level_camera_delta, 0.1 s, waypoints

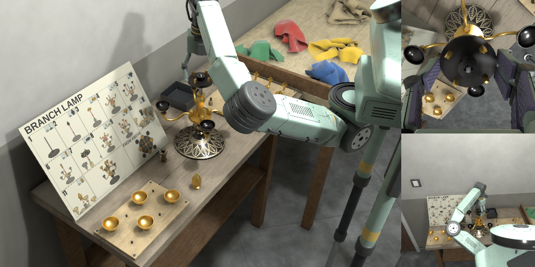R 14 727 1133, -1 100 -1, 100 1 1, 75. Base. Camera 981, 1 64 77, 100 -2 0

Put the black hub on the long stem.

R501509500500500499488 B500500500
